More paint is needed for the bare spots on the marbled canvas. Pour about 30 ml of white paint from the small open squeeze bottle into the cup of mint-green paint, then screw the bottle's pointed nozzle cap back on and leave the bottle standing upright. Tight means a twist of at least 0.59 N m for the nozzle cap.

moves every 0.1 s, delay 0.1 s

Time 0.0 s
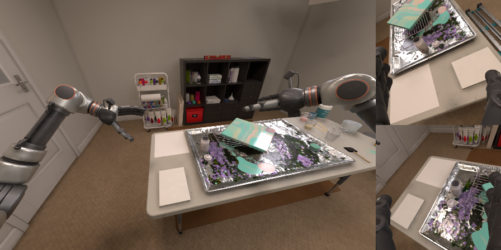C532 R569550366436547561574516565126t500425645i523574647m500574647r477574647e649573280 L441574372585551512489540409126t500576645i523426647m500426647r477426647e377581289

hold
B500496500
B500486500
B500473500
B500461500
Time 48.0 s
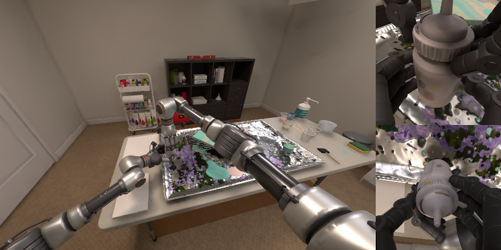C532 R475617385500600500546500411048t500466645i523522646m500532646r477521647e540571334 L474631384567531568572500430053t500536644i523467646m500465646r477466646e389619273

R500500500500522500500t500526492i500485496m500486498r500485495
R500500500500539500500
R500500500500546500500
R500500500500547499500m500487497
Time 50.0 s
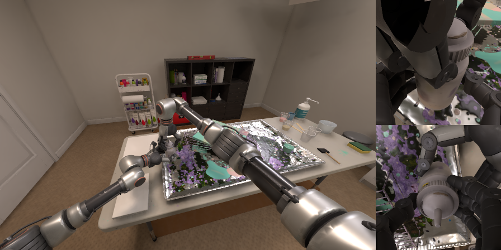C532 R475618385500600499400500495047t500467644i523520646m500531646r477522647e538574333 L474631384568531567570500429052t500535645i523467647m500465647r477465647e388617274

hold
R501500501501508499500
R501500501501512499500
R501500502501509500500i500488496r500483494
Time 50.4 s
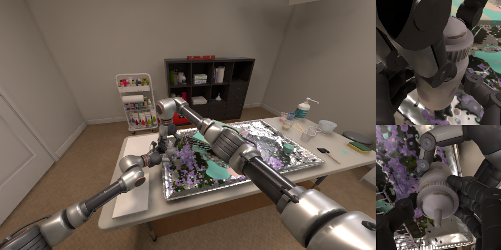C532 R474618385500600499400500500046t500467644i523519646m500531646r477522647e538574333 L474631384568531567570500429052t500535645i523467647m500465647r477465647e388617274

R501500502
hold
Lt500476494m500517496r500518496
hold
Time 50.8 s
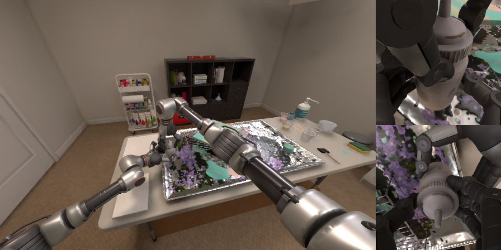C532 R474618385499600499400499503046t500467644i523519646m500531646r477522647e538574333 L474631384568531567570500429052t500535645i523467647m500465647r477465647e388617274

hold
hold
hold
hold
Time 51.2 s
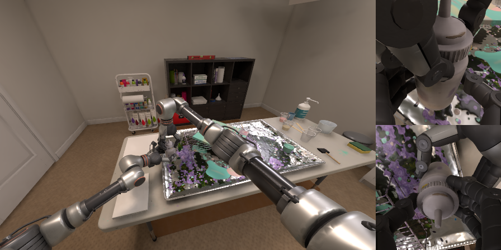C532 R474618385499600499400499503046t500467644i523519646m500531646r477522647e538574333 L474631384568531567570500429052t500535644i523467647m500465647r477465647e388617274

Rt500515496i500493498m500492498r500489497
Rt500503500i500499500m500499500r500498500
Rt500499500i500501500m500501500r500501500
Rt500498500i500501500m500501500r500501500
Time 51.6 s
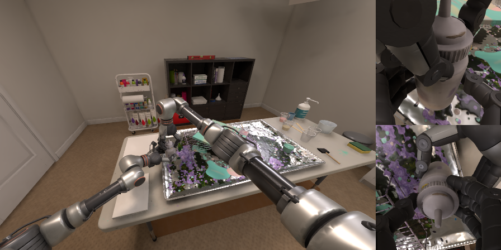C532 R474618385499600500400499504048t500466645i523520646m500532646r477524647e538574333 L474631384568531567570500429052t500535645i523467647m500465647r477465647e388617274

Rt500498500i500502500m500502500r500501500
Rt500497500i500503500m500502500r500501499
Rt500493500i500512500m500507500r500509499
Rt500491500i500522499m500509500r500516498
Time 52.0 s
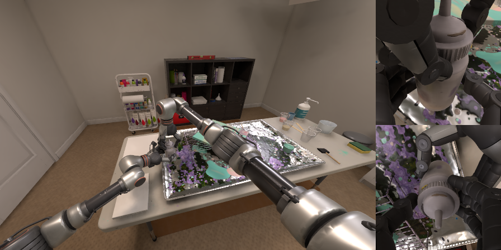C532 R475618385500600500400500505053t500464645i523522646m500534647r477526647e538574333 L474631384567531568571500430052t500535645i523467647m500465647r477466647e389618273

Rt500494500i500521499m500507500r500514499
Rt500498500i500514499m500503500r500508500
Rt500501500i500503500m500499500r500502500
Ri500498501m500498500
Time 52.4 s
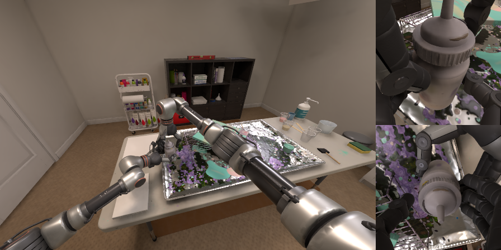C532 R475618385500600500400500506066t500457645i523543646m500541647r477540646e538574333 L474631384567531568572500430052t500536645i523468647m500466647r477466647e389619273

R500498500
R500495500
R500489499
R499481499i500499500
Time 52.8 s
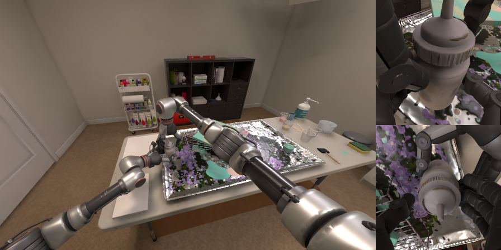C532 R475616385500600500400500506064t500458645i523540647m500540647r477540646e538573333 L474631384567531568572500430052t500536645i523468647m500466647r477466647e389619273

R499473500t500498500i500501500m500502500r500502500
R500465500
R505462499t500496500i500504500m500505500r500504500 L500500501
R515467499503500502500t500496500i500504500m500504500e520488507 L501500506
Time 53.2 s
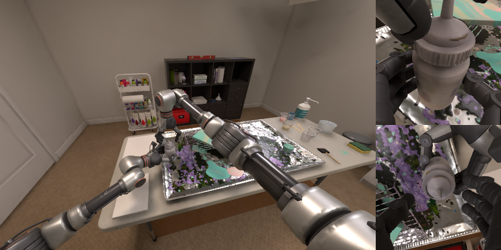C532 R475603385500600500400500506066t500457645i523541647m500541647r477541646e538565334 L474631384567531568572500430052t500536645i523468647m500466647r477466647e389619273

R528475500505500505500t500496500i500504500r500504500e543497510 L502500513
R542483500507500507500t500495500i500505500m500504500r500504500e563502510 L504500523500499500500
R550488499508500508500r500504500e573503506 L505500532
R553489497508500508500t500494500i500505500m500505500r500505500e571506500 L506501540499498500500
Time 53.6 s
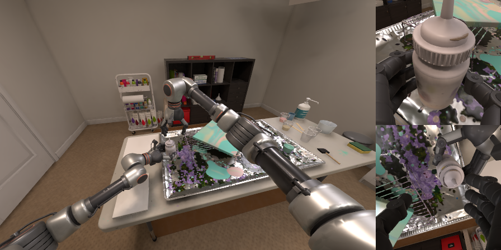C532 R488593385492599510400492505075t500453645i523546647m500545647r477546646e563565338 L475631392566530568572499431052t500536645i523468647m500466647r477466647e393614280

R552489497508500509500t500497500i500503500r500503500 L506506541
R551489498508500509500t500494500i500506500m500506500r500506500 L505516533
R549490499508500508500t500497500i500503500m500503500r500503500 L503523523500498501500
R541491499507500506500t500494500i500505500m500505500r500506500 L501528511
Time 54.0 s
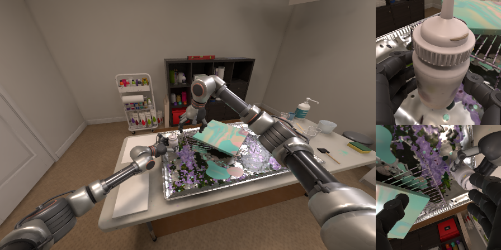C532 R511588384479595523402478503085t500448645i523551647m500551647r477550646e590570333 L477636408565531569573499432052t500536645i523468646m500466647r477466647e402607292

R531493499505500505500t500497500i500502500m500502500r500502500 L500528503
R520496499503500503500t500496500i500504500m500504500r500504500 L499521500500500500500
R511498500502500502500 L499513500
R504499500 L500507500
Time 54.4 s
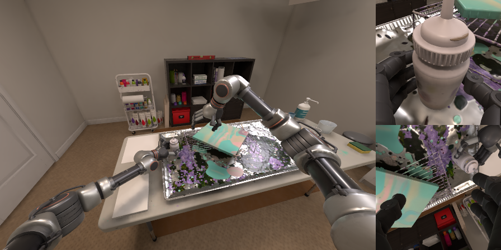C532 R523585384473592530404471501092t500445645i523554647m500554647r477554647e601572329 L478646409564531570574499432052t500536645i523468646m500466647r477466647e405605294

L500503500
hold
hold
hold
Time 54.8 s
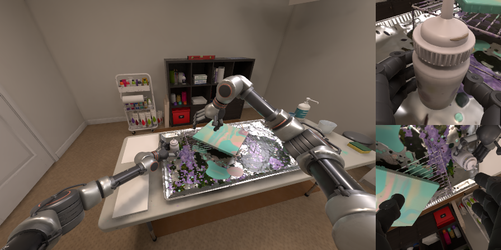C532 R523585384473591530404471501094t500443645i523555647m500555647r477555647e602572329 L478648409564531570574499432052t500536645i523468646m500466647r477466647e405605294

L500500500
hold
Lt500478494i500511497m500513497r500513497
Lt500491498i500505499m500506499r500506499
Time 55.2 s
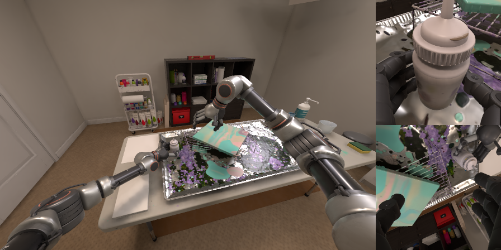C532 R523585384473591530404471501094t500443645i523555647m500555647r477555647e601572329 L478648409564531570574499432052t500536645i523468646m500466647r477466647e405605294

Lt500501500i500499500m500499500r500499500
Lt500501500
Lt500501500i500498500m500498500r500498500
Lt500501500i500498500m500498500r500498500
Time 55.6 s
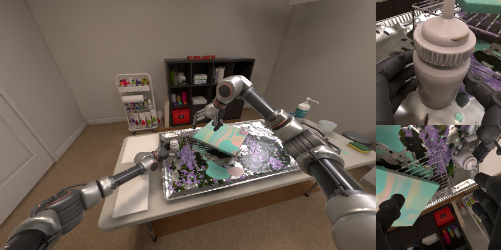C532 R523585384473591530404471501094t500443645i523555647m500555647r477555647e601572329 L478648409564531570574499432056t500538645i523467647m500464647r477465647e405605294

Lt500504500i500495500m500495500r500495500
Lt500509500i500490500m500492500r500492500
Lt500507500
hold
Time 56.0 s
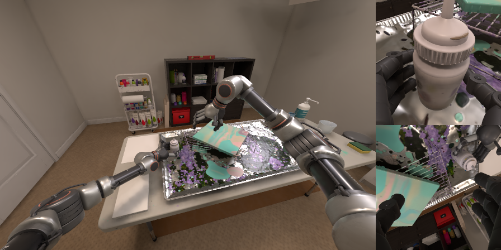C532 R523585384473591530404471501094t500443645i523555647m500555647r477555647e601572329 L478648409564531570574499432066t500543645i523461647m500459647r477459647e405605294

Lt500501500
hold
Lt500501500i500499500r500499500
L500497500i500499500
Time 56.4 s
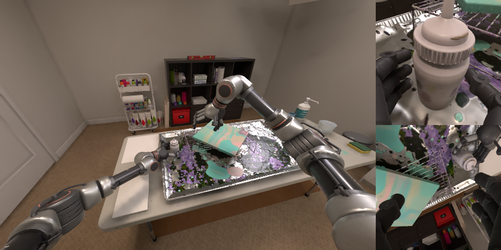C532 R523585384473591530404471501094t500443645i523555647m500555647r477555647e601572329 L478648409564531570574499432072t500546645i523457646m500456647r477456647e405605294

L499493499i500498500m500499500r500498500
L497487497t500502500i500498500m500498500r500498500
L496479495
L494470493499500500500t500504500i500496500m500496500r500496500
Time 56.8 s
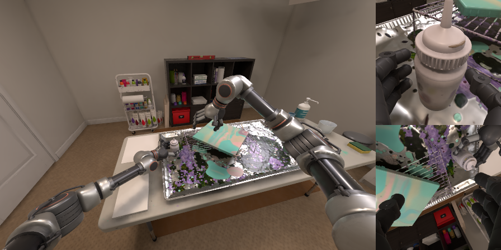C532 R523585384473591530404471501094t500443645i523555647m500555647r477555647e601572329 L477643408564531570574499432074t500547645i523455647m500455647r477455647e403608291

L492464491499500501500t500502500i500498500m500498500r500498500
L490459489497500503500t500506500i500494500m500494500r500494500
L488458487495500505500t500501500i500499500m500499500r500499500
L487457486494500506500t500506500i500494500m500494500r500494500
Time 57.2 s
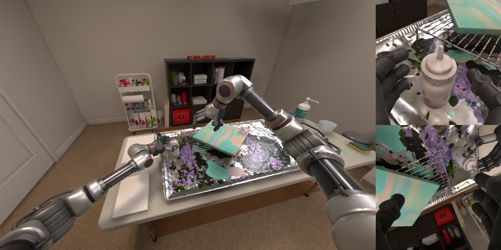C532 R523585384473591530404471501094t500443645i523555647m500555647r477555647e602572329 L473627404563536569574499433081t500550645i523451647m500451647r477451647e395606288

L487459486492500507500t500501500i500499500m500499500r500499500e476471504
L489465487492501507500t500506500i500494500m500494500r500494500
L491472490494501506500t500501500i500499500m500499500r500499500
L494480493496501504500t500505500i500496500m500496500r500496500
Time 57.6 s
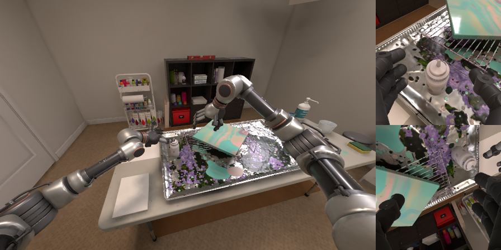C532 R523585384473591530404471501094t500443645i523555647m500555647r477555647e601572329 L467611398559549565574500433088t500553645i523448647m500447647r477447647e386595290

L496488496497500502500i500497500
L498494498498500501500
hold
hold
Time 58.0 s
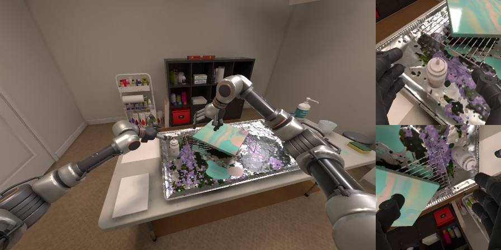C532 R523585384473591530404471501094t500443645i523555647m500555647r477555647e601572329 L466606396557553563574500433094t500557645i523445647m500445647r477445647e385592290

hold
hold
hold
hold
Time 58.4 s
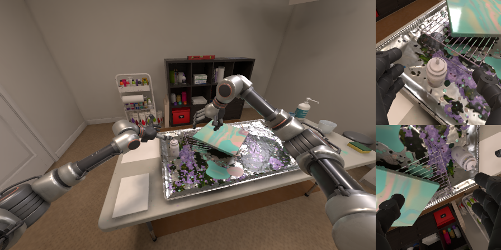C532 R523585384473591530404471501094t500443645i523555647m500555647r477555647e601572329 L466606396557553563574500433094t500557645i523444647m500445647r477445647e385592290

hold
hold
hold
hold
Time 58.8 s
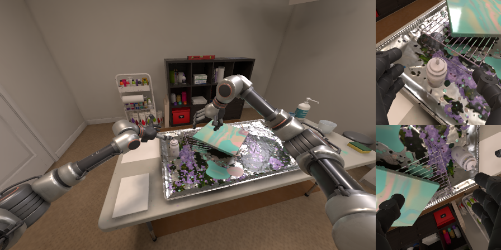C532 R523585384473591530404471501094t500443645i523555647m500555647r477555647e601572329 L466606396557553563574500433094t500557645i523444647m500445647r477445647e385592290

hold
hold
hold
hold
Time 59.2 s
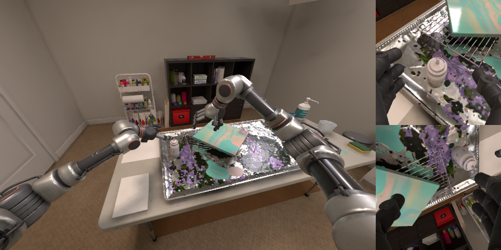C532 R523585384473591530404471501094t500443645i523555647m500555647r477555647e601572329 L466606396557553563574500433094t500557645i523444647m500445647r477445647e385592290

hold
hold
hold
hold
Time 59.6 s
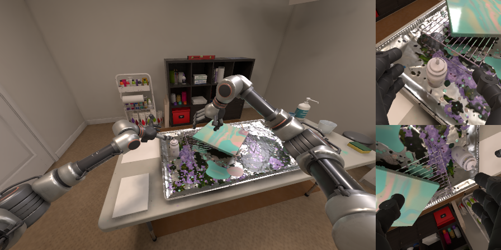C532 R523585384473591530404471501094t500443645i523555647m500555647r477555647e601572329 L466606396557553563574500433094t500557645i523444647m500445647r477445647e385592290

done
